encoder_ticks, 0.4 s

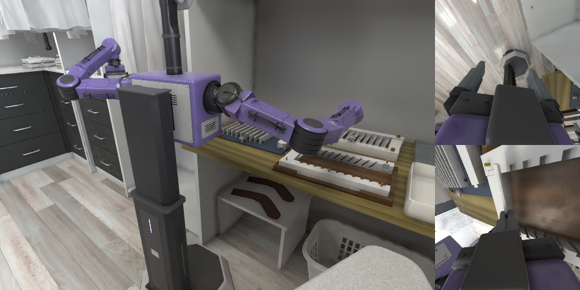R joints 136 108 45 97 -31 -110 32, 379 -469 96, 7 60 -80, -2 -80 -60, 5. L joints 89 141 122 125 -5 -154 104, 147 535 290, 0 0 -100, 77 -64 0, 94. Torso joints 806. Base. Camera -644 -688 528, 75 53 -40, 57 -82 -2
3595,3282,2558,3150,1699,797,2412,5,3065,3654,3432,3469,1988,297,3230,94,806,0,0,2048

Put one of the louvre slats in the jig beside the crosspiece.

3588,3286,2553,3095,1718,772,2368,0,3065,3655,3432,3469,1988,297,3229,94,806,0,0,2048
